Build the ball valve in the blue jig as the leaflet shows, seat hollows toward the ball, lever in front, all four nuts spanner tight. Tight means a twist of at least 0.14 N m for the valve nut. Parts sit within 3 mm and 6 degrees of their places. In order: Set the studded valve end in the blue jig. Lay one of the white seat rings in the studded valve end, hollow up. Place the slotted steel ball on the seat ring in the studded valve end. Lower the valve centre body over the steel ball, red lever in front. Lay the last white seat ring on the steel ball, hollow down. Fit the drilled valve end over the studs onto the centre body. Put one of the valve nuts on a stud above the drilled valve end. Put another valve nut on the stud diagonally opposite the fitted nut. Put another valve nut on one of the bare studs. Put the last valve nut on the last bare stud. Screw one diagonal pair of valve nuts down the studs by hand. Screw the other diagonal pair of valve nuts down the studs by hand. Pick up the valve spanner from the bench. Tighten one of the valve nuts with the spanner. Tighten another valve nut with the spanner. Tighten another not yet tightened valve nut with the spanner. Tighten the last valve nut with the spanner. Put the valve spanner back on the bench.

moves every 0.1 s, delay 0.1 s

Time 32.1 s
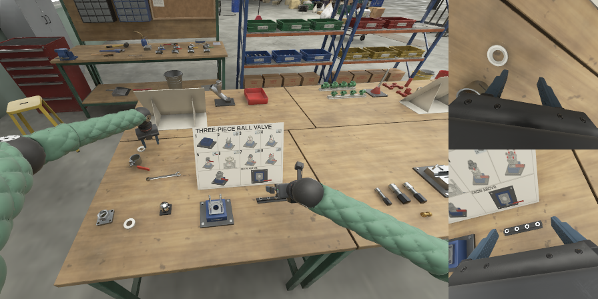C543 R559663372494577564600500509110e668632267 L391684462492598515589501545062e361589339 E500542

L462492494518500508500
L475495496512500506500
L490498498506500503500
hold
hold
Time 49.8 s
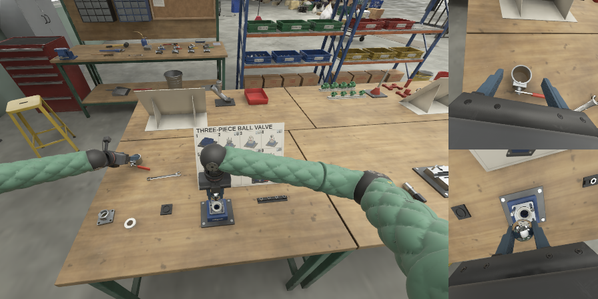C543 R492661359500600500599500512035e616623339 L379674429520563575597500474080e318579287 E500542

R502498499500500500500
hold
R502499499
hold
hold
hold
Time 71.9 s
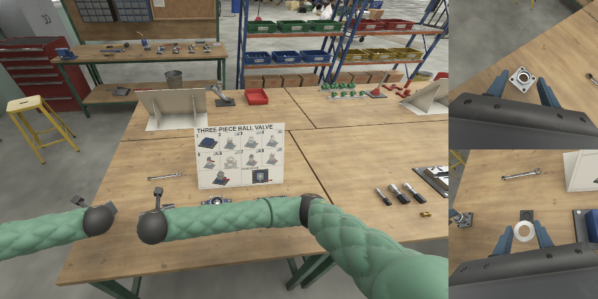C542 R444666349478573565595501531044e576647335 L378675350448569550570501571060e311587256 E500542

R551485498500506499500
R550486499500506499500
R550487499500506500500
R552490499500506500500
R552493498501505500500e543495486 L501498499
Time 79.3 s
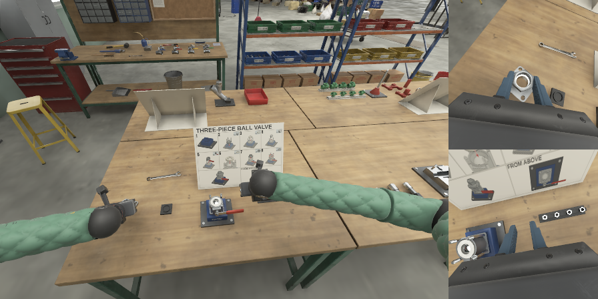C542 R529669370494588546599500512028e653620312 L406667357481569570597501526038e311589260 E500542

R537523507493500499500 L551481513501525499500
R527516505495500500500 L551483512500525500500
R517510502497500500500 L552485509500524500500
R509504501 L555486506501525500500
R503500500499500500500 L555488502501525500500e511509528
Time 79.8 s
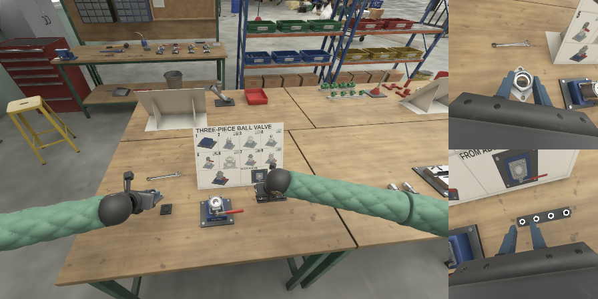C542 R544679373495593538599500512028e662615304 L433659363514569571598500480038e314593269 E500542

L553490496500524499500
L554492491500524499500
R500499498 L553495486500523500500
L552495482500523500500
L551496478500522500500
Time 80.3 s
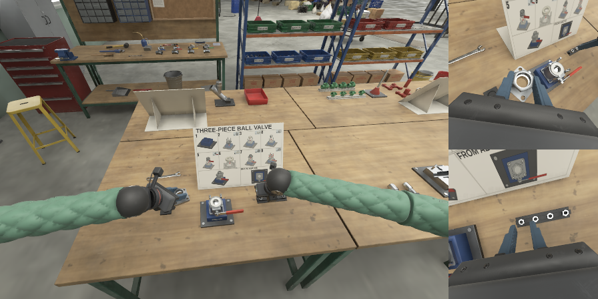C542 R544679373495593537599500512028e662615304 L461656359543569558580500440038e320598282 E500542

L544496478500520500500
L533497481500515499500
L519498487500509499500
L509498492500505500500
hold
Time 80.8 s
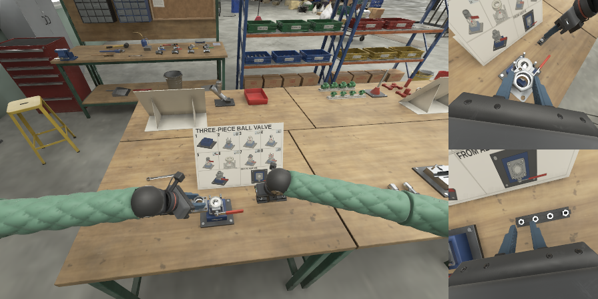C542 R543679373495593537599500512028e661615304 L479655350558568544561500420038e326602293 E500542

L500498499
hold
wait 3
L500499499
hold
hold
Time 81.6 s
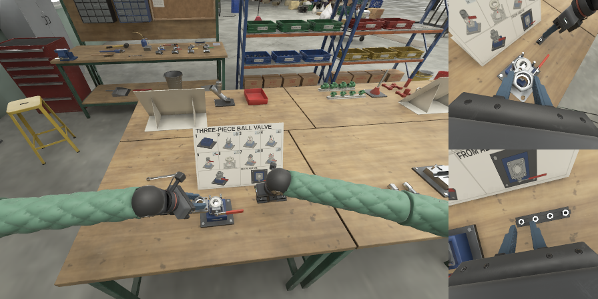C542 R543679373495593537599500512028e662615304 L479655350558569544560500420038e326602294 E500542

hold
L503498501
L507498504
L513499508
L518499511
L520499512
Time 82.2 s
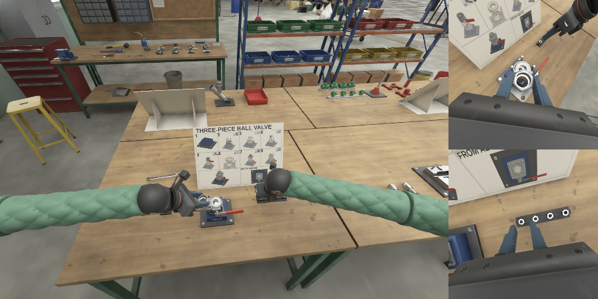C542 R544679373495593537599500512028e662615304 L483655353558569544560500420038e329603297 E500542

L519499512
L517500510
L514502509
L510504505
L506506503
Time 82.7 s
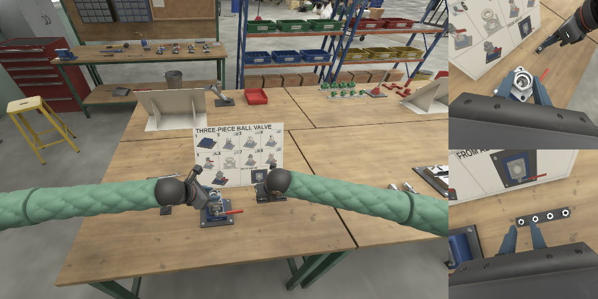C543 R543679373495593537599500512028e661615304 L492657360558569544560500420038e337608306 E500542

L503507501
L501508499
L499506499
L499503499
hold
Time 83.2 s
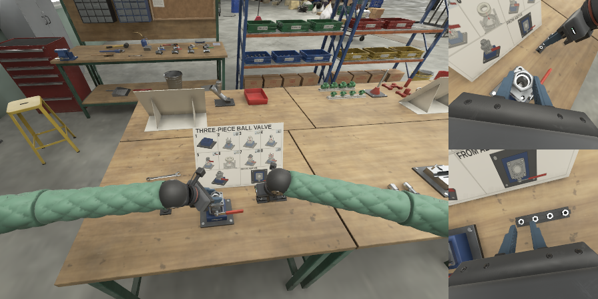C543 R543679373495593537599500512028e661615304 L493661360558569544560500420038e339611307 E500542

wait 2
L500499499
L499501499
L499504499
L500505498
L500503498
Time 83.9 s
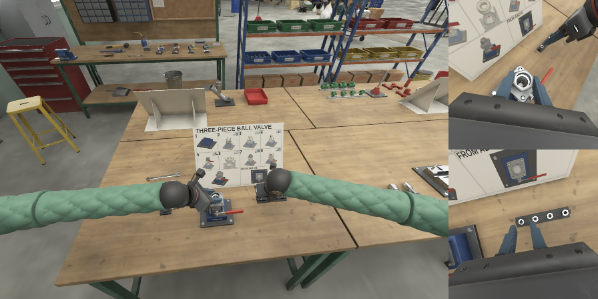C543 R543679373495593537599500512028e661615304 L493663361558569544560500420038e339612307 E500542

L500501499
L500500499
hold
hold
L500500498500500500522
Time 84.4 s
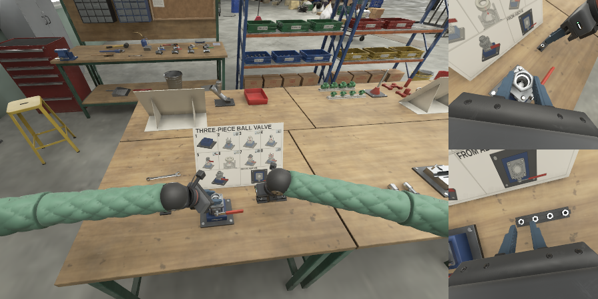C542 R543679373495593537599500512028e661615304 L493664361558568544560500420038e339613306 E500542

hold
hold
hold
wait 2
R500500499499500500500 L500496499
R499501500496500499500 L500493499
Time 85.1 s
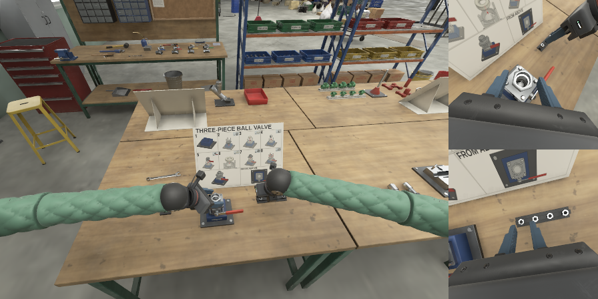C542 R543679373495593537599500512028e661615304 L493665360558569544560500420060e339613306 E500542

R498505500492500499500 L500487499
R498509500487500498500 L500480499
R498511501484500498500 L499479499
R497511501483500498500 L499485499
R497512500484500498500 L500491499
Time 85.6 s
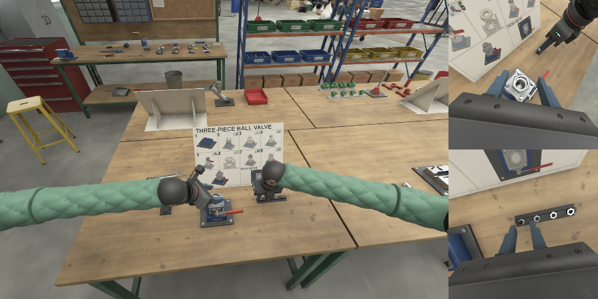C542 R542684374498599517599500512028e657616309 L493657360558569544560500420060e339609308 E500542

R497511499488500499500 L501495499
R499509499492500499500
R500505499
R500502499499500500500
hold
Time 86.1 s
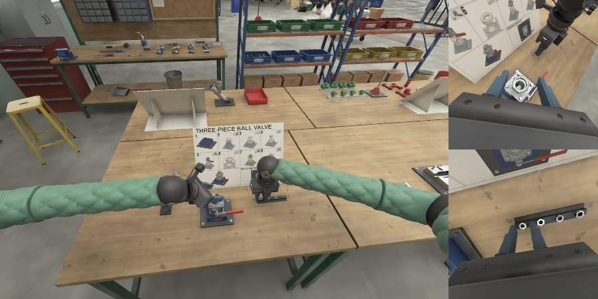C543 R542689374500600500599500512028e652618314 L493655360558569544560500420060e339608308 E500542

R500499499
R500499499500500500472
hold
L500499499
hold
hold
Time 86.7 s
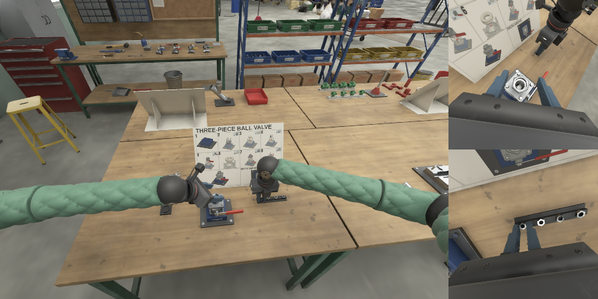C543 R542689374500600500599500512012e652618314 L493655360558569544560500420060e339608308 E500542

hold
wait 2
L497499501499495502470
R500499499 L494499504497488504500
L490499506494480506500
L486498509492474507500
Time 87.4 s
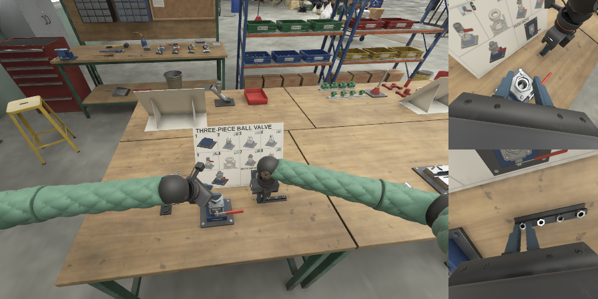C543 R542689374500600500599500512012e652618314 L491656362550572548569500428031e340610309 E500542

L484498509490471507500
L483499508489470507500
L484498507488470506500
L484498507488470505500
L484498506487469503500
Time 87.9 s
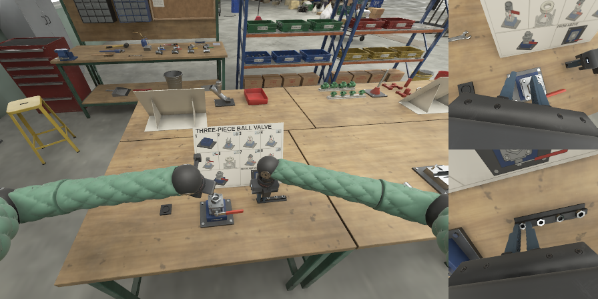C543 R542689374500600500599500512012e652618314 L482655367514586549596499474030e350616317 E500542

L485498506487470502500
L486498505487470500500
L486499505487469499500
L486500504488470498500
R499498499 L487500505489471497500e505499506
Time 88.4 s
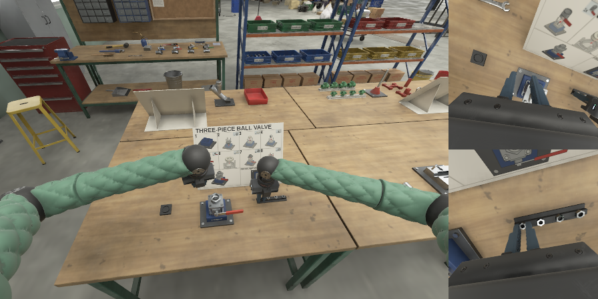C543 R542689374500600500599500512012e651618314 L474655370492596528596500529030e359621321 E500542

R498493498 L488501505490469495500e498487508
R496487498500501500500 L488500506492469495500e495486506
R489478495500505500500 L488501506494470494500e497498498
R479470491500508500500 L488501506495469494500
R470466488500511499500 L488501507495469494500
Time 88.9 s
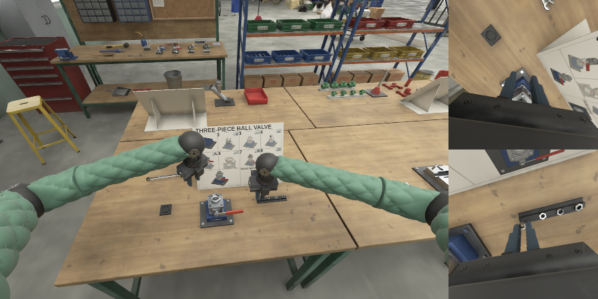C543 R538683372499600500600501507012e651617315 L468656374492599507564500577030e357618322 E500542

R463465485500514499500 L488501508496469494500
R460465484500516500500 L488502508498469495500
R458465484500517500500 L488501508500468496500
R458467483500517500500 L489501509500468498500
R457470482500517500500 L489501510500467499500
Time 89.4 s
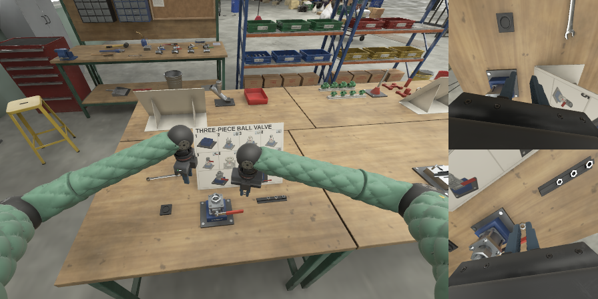C543 R518665365500600501598500479012e640620324 L462658378500600500510500599030e356624316 E500542

R456478482499518500500e461506526 L489501509500467500500e498499499
R455487481499518500500e460500527 L488501509500468501500e495491503
R455497482500518500500e461497526 L488501509500469501500e498496501
R456504482500518500500e462498523 L488501509500468500500
R467506485500514500500e470504514 L489500509501468500500
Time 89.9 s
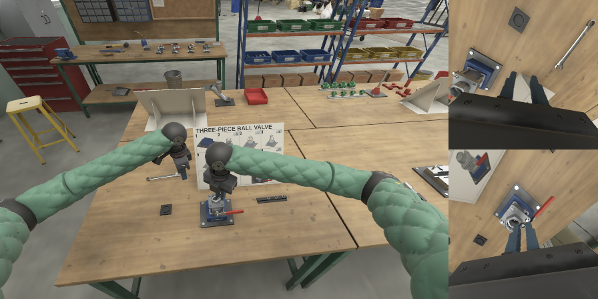C543 R494658355501600500585500448012e619622337 L456659384500600499451501587030e354624314 E500542

R479505490500509501500 L489500509501468500500
R492502495500504501500 L490501508500468500500
L490501509500467500500
R501499499 L489501510500467501500e504506498
L488501509500468501500e497493503
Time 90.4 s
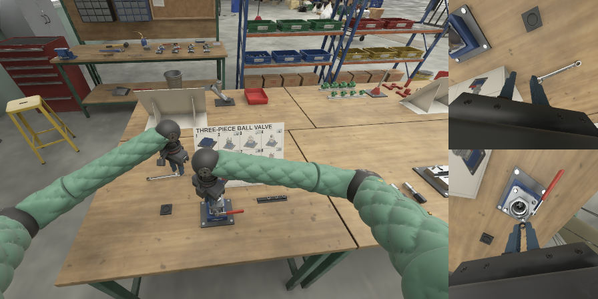C543 R487660352500600500579500438012e610624341 L450660390501600500410501543030e354628310 E500542

L488500509500468500500e497493503
L488501510500468500500e502502500
L489505509500468500500
L489506509501468500500
L489509509501468501500
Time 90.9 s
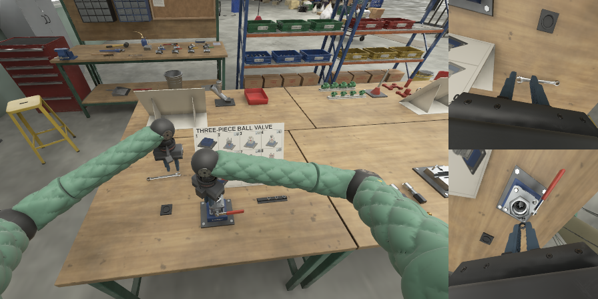C543 R486660352500600500579500438012e610624341 L443663395501600499401501484030e353628308 E500542

L489511509500468501500
L489513509500467500500
L489513509500468500500
L489513509500468500500
L489513509501468501500e509512498
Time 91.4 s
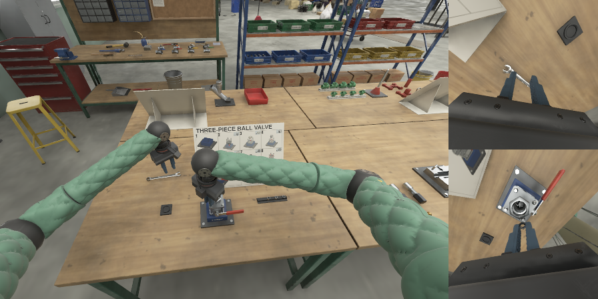C543 R486660352500600500579500438012e610624341 L436670401501600499428500430030e357636305 E500542

L488513509501468501500
L488513509500468500500
L489513509500468500500
L489513509501468501500
L489513509501468501500
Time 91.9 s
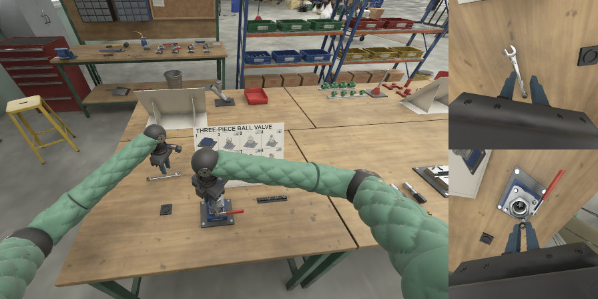C543 R486660352500600500579500438012e610624341 L429677406500600500481500402030e361642302 E500542

L490511509500471500500
L492509506500478500500e511507502
L496504503501486501500
L498501501501493501500
L500499500500498500500
